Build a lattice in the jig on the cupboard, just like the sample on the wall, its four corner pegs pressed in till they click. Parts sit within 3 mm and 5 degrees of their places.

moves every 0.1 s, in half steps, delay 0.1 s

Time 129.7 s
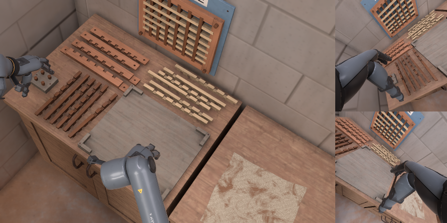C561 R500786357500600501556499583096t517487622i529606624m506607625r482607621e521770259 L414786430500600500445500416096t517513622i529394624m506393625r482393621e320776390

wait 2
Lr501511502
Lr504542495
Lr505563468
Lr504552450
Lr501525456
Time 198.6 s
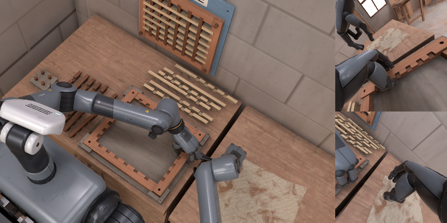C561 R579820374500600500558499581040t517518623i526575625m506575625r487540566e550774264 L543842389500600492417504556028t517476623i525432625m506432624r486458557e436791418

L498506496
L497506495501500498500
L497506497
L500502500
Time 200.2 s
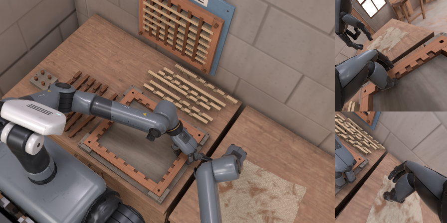C561 R580821374500600501558500581040t517518623i526575625m506575625r487540566e550774264 L542843388502600495417505556027t517476623i525432625m506432624r486458557e435792418

Lt500501500i500501500m500501500
L498502499502500501500i500499500m500499500
Lt500501500i500498500m500498500
L496502502t500501500i500498500m500498500
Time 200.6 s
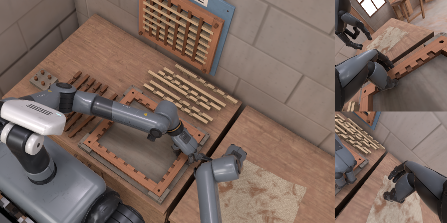C561 R579821374500600501558499581040t517518623i526575625m506575625r487540566e550774264 L543844388501600495417504556032t516479624i526430625m506430624r486458557e435792418

L496500502t500502500i500498500m500498500
L499498502t500505500i501494500m500494500r500501504
L499492502t500504500m500493500r500501505
L496476502t500502500m500495500r500501505
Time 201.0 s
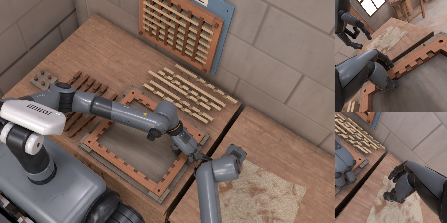C561 R579821374500600501558499581040t517518623i526575625m506575625r487540566e550774264 L542843389501600495417503556041t516482624i526425625m506424625r487459560e435791418

L488464505500502500500i500500499m500501500r500501505
L460460521500506500500t500499500i500501500r500501505
L430466538500508500500i500501500
L410480549500510500500e419488541
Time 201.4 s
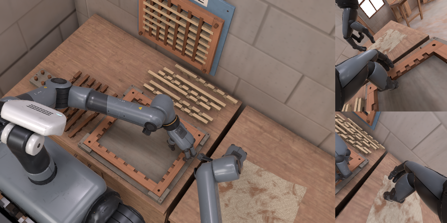C561 R580821374500600501558499581040t517518623i526575625m506575625r487540566e550774264 L534835393501600495419504559041t516482624i526424625m506425625r487460566e427790423

L403492554502510501500
L400498554502510501500
L400500554500510500500
L400500554499512502500
